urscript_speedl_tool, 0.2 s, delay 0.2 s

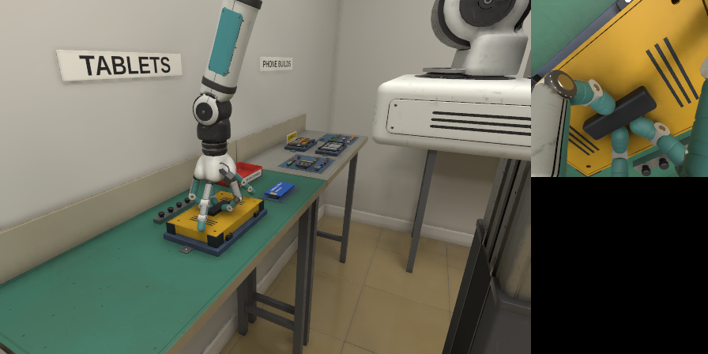R -120 354 717, 0 100 0, -88 0 47, 23, tips 0 -21 132, 110 -36 131, 11 16 133, -11 16 133, -111 -36 131. Base. Camera 401, 0 35 94, 100 -1 0

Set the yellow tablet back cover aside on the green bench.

speedl(in_tool([0.002, -0.001, -0.033, 0.00, 0.00, 0.00]), a=5)
rq_move(243)
set_thumb([0.000, 0.000, 0.000])
set_index([-0.018, 0.006, 0.012])
set_middle([-0.007, -0.006, -0.002])
set_ring([0.003, -0.005, -0.002])
set_little([0.022, 0.007, 0.018])
set_base([0.000, 0.000, 0.00])
